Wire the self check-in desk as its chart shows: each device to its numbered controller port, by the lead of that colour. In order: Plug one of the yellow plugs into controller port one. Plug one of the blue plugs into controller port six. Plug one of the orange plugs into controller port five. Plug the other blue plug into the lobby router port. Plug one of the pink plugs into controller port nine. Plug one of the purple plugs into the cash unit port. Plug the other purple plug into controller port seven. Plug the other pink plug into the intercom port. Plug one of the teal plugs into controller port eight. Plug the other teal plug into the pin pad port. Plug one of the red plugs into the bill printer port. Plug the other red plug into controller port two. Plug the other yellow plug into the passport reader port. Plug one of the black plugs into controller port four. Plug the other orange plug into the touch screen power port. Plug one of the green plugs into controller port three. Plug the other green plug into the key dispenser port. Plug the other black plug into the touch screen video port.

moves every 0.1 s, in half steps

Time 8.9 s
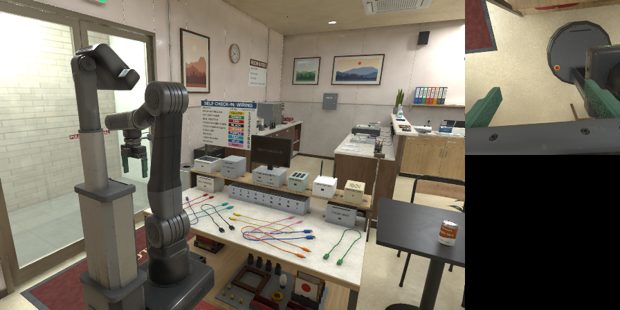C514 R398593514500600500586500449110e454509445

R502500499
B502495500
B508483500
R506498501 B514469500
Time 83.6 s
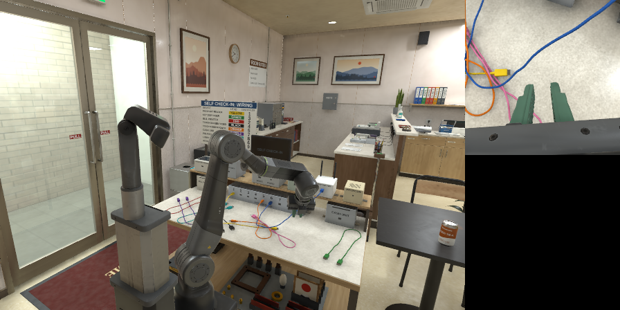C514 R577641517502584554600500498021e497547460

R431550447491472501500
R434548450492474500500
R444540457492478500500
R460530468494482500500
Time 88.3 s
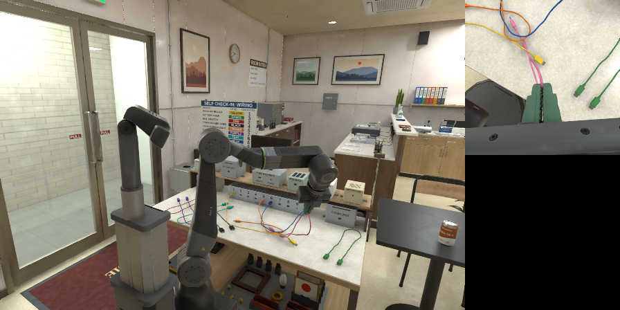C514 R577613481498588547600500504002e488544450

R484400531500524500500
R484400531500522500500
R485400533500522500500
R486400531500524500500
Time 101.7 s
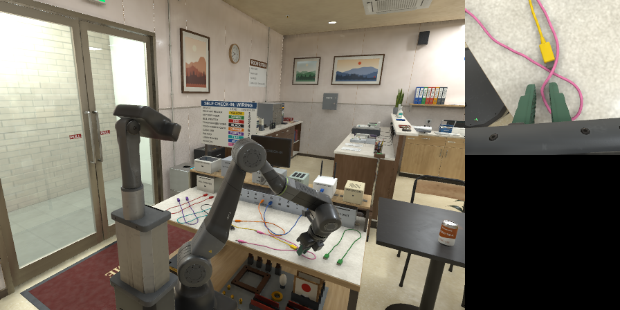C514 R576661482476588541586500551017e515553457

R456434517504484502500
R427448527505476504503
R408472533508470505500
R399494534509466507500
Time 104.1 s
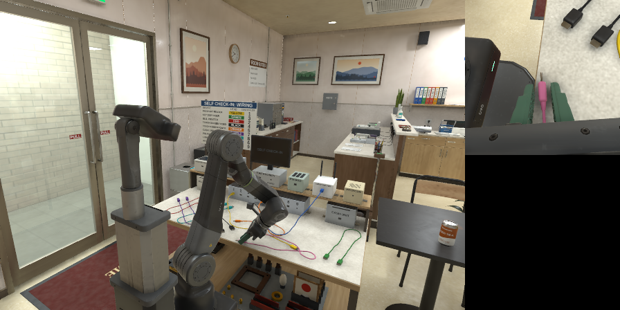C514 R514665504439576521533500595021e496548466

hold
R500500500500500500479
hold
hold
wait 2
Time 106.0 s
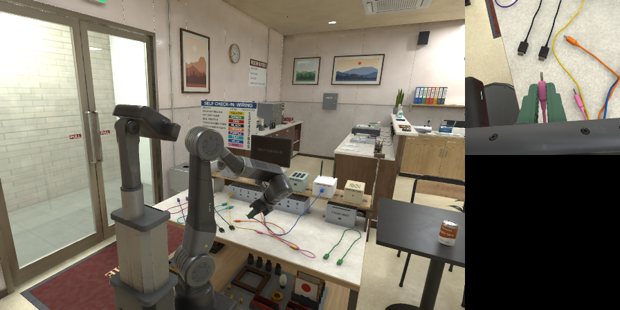C514 R525638513455577545571500571010e480543453

R530470524502538499500
R530470524500538500500
R530470524500538500500
R532470523500538500500
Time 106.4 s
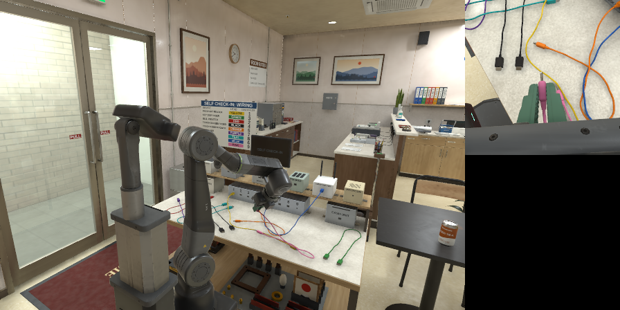C514 R532631518469577556588500547010e476543450

R533474525500536500500
R537482527502536499500
R545494534502538499500
R556506539500538500500
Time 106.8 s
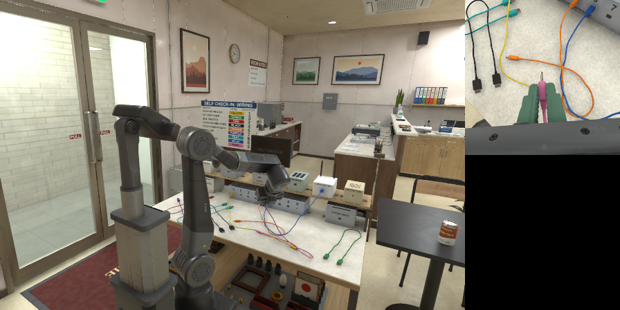C514 R541628525486576563598501521010e474543449

R563520544499538498500
R568528548499538498500
R569532550500538500500
R572534550500536500500
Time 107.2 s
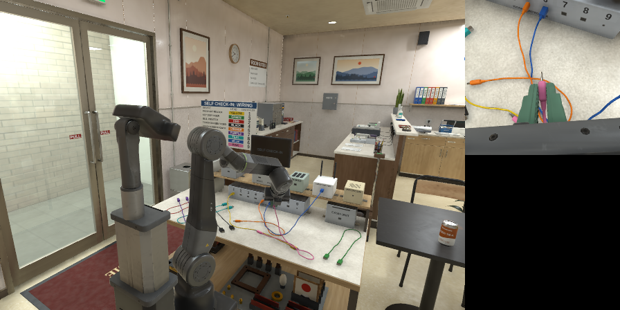C514 R556634535503577564600501494010e482544455

R571534549501538497500
R570534547501538497500
R570532547499538498500
R571534549499536498500
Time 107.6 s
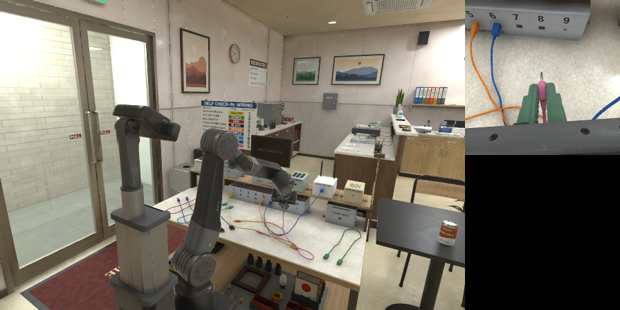C514 R572642546521577560594501466010e492547466

R565536550501532497500
R557540550502526499500
R545542548500516500500
R534542542499508498500
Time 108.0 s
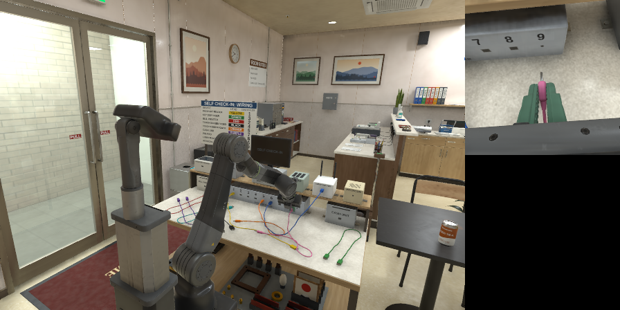C514 R583651557531577556587501452010e501552478

R523538535
R515530529
R507518517
hold
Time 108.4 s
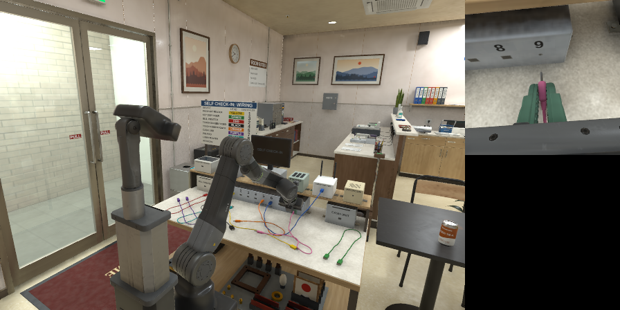C514 R587656562532577556587500451010e506556485

hold
hold
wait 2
R499498498
hold
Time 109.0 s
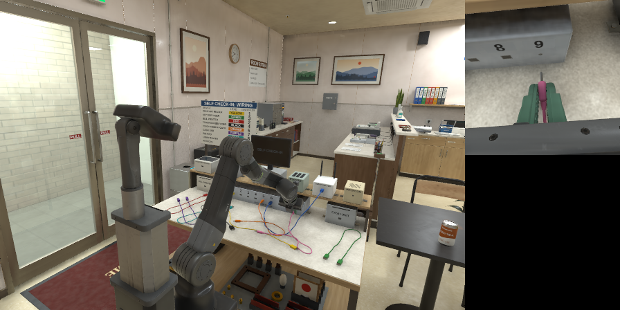C514 R587656562532577556587500451010e507556485

hold
hold
R504496507
R509496515
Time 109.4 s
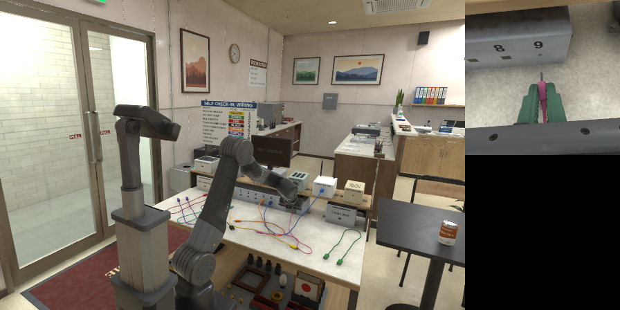C514 R587656562532577556587500451010e507557485

R509498520
R509496520
R509498515
R509498515
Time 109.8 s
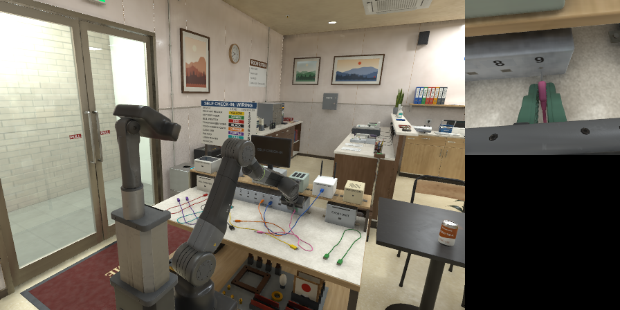C514 R590656567532577556587500451010e509559488

R506498515
R506498515
R510502517
R512504521
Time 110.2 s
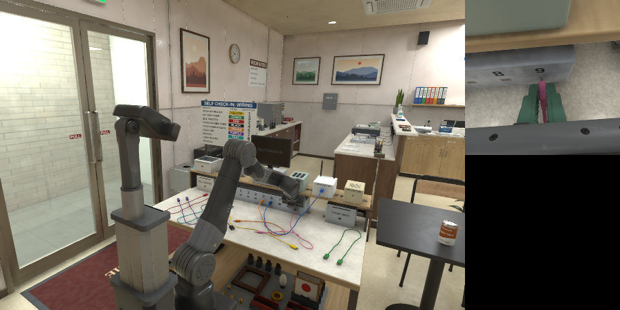C514 R591656570531577556587500451010e510560490

R510504517502502499500
hold
hold
R507506512
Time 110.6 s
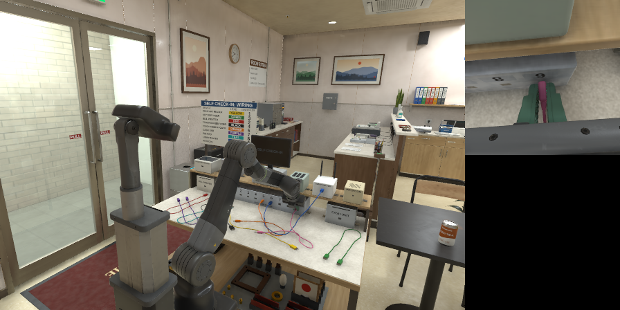C514 R592656571531577556587500451010e511561491

R509506515
R510506517
hold
hold
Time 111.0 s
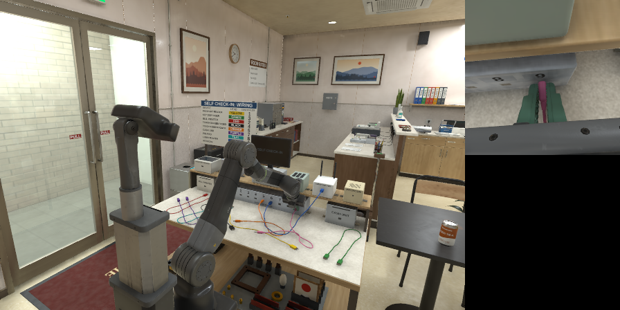C514 R592656571531577555587500451010e511561491

R503504505
R498500497
R497498495
hold
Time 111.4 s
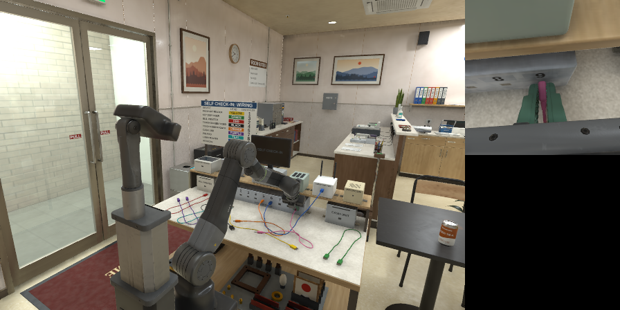C514 R592656571532576556587500451010e510560491

hold
R498498497500500500516
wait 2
R497498495
hold
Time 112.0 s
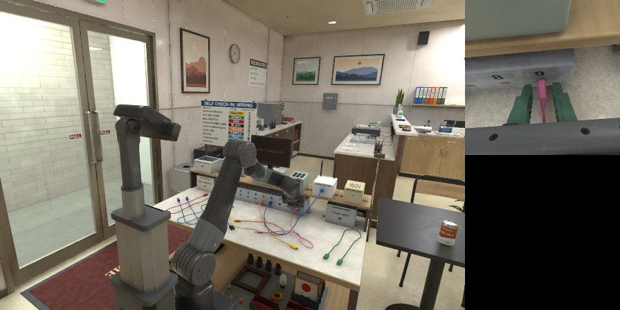C514 R591656570532576556587500451026e510560490

hold
R492488491
R481466472
R465448456500498500500
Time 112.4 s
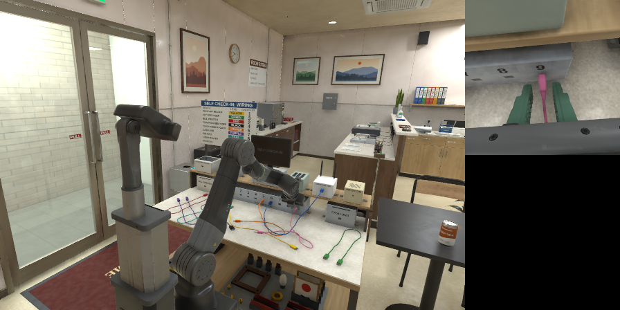C514 R589651566532576556587500451026e508558487

R446440455500496500500
R425452472500492500500
R406474498498488501500
R395492518498486501500
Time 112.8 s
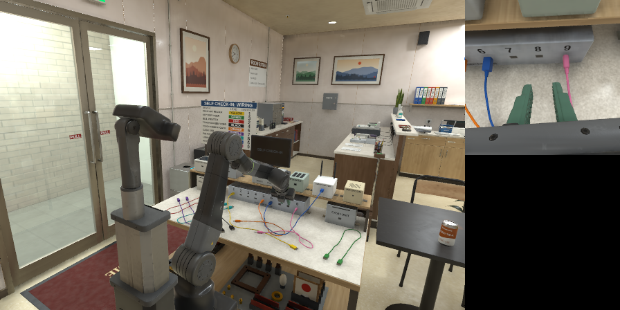C514 R572643563528577558590500457026e496550477

R390502530500484500500
R389506533500482500500
R389506533501482502500
R389504533501482502500
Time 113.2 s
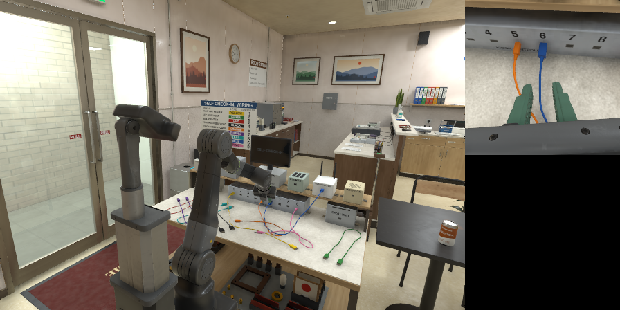C514 R548644570520577561595500468026e487548475

R389506533500484500500
R389506533500484500500
R389506533500482500500
R391506532501482502500
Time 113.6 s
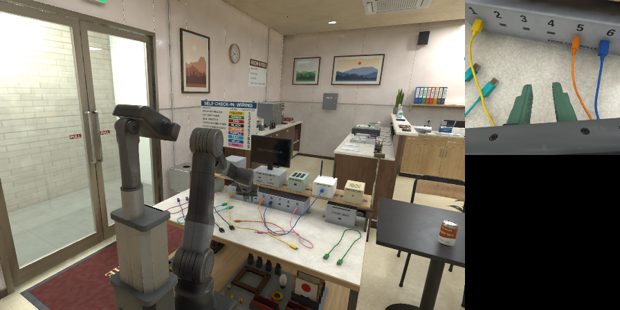C514 R524646577513577563598500480026e480547474

R391506532501482502500
R391506532500482500500
R391508532500482500500
R389506533501484502500
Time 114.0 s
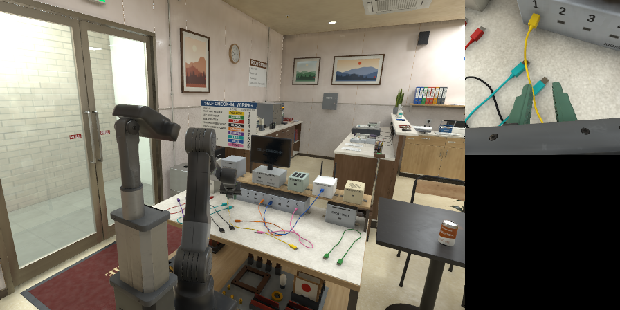C514 R500648584505577564600500493026e475547476

R389506533501484502500
R391506532500482500500
R392506534501482502500
R391506532501482502500
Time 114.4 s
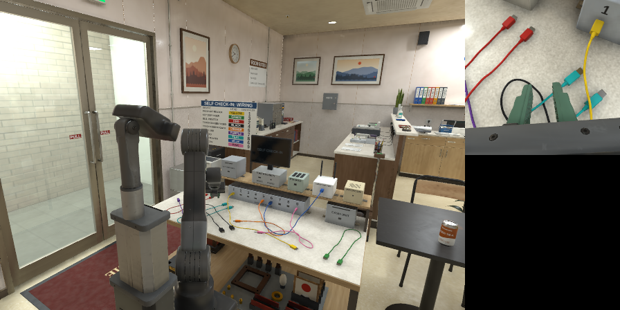C514 R476649592496577564600500506026e469548481

R391506532500482500500
R391506532500482500500
R391506532501484502500
R391504532501484502500
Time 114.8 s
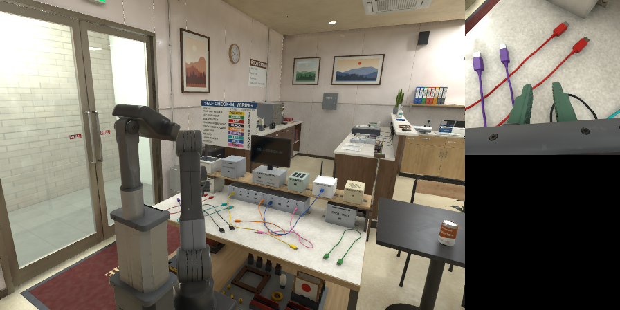C514 R453651599489577563598500518026e462551487

R392506529501482502500
R395506530501482502500
R399506530500484500500
R414504523500486500500
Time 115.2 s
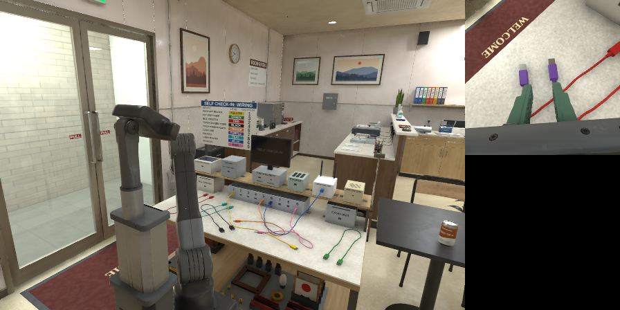C514 R430653606481577561595500530026e454555494

R435502515501490502500
R463500508501494502500
hold
R499498498
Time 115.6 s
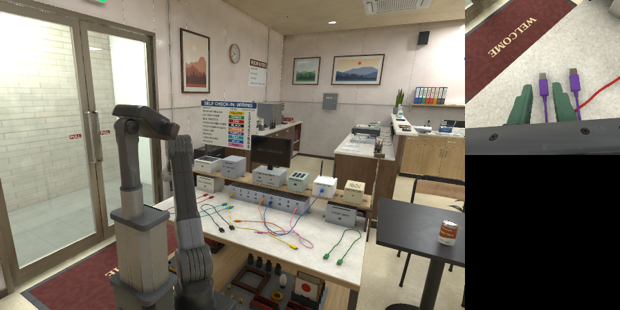C514 R423653608479577560594500533026e450557496

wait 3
R502498499
R503498498
R503498498
hold
hold
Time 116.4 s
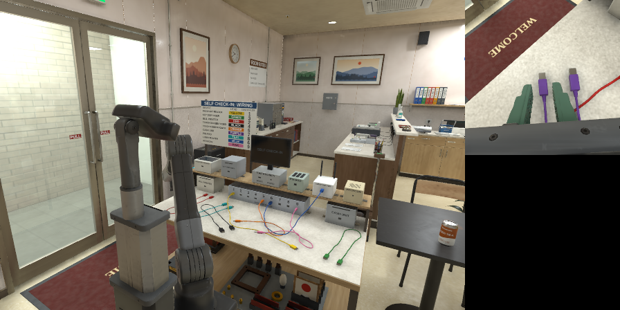C514 R423653608478577561594500533026e450557496

R498514508500498500500
R494530517
R495540519500498500500
R495536512
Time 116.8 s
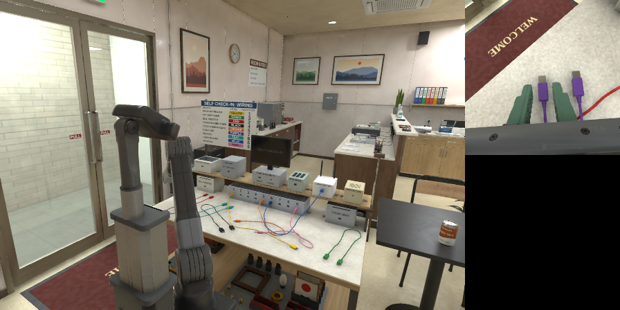C514 R422659611478577560594500535026e449560501

R499532505
R500526500
R502514499
R501504497
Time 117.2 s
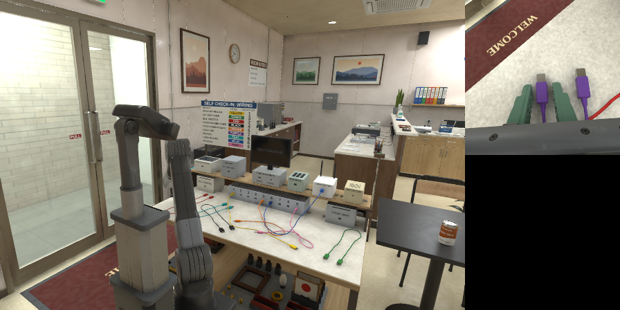C514 R422664612478577560594500535026e447563504

hold
R501500497500500500474
hold
hold
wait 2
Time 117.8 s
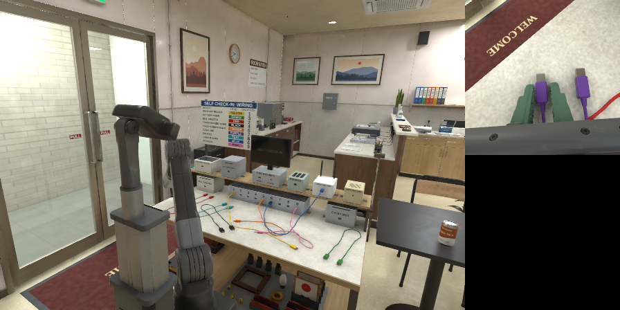C514 R422664612478576560594500535014e447563504

hold
hold
hold
R501466497
R502432496
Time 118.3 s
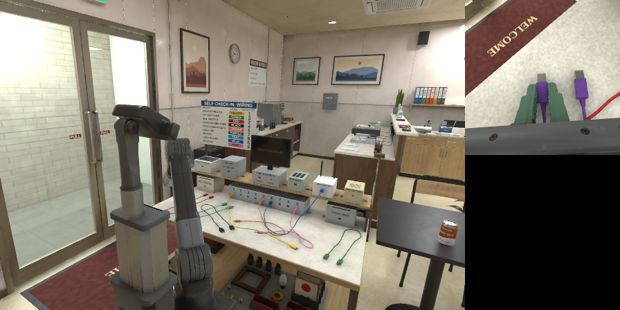C514 R422660612478577560594500535014e448562503

R508406490503502501500
R514398485505506501500
R522394478505510501500
R529396471508512502500
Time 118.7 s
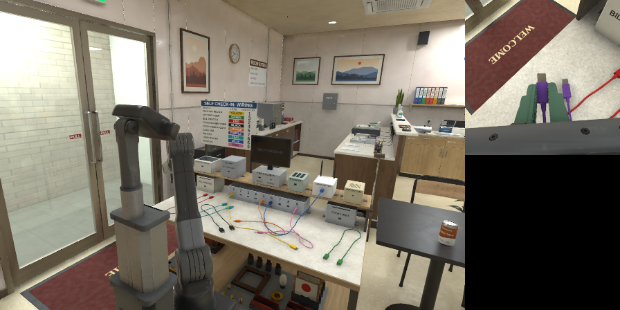C514 R425638608480574564595500530014e452554492

R535398465508514502500
R537398464508516502500
R539400463510516501500
R537400464510516501500
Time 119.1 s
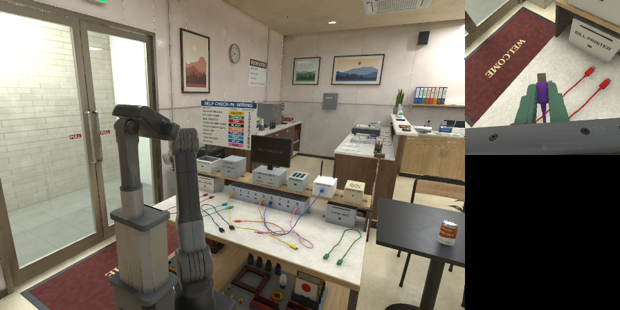C514 R433617601487569571598500519014e459548476

R539398463510516501500
R539398463510516501500
R539400463510514501500
R539400463510514501500
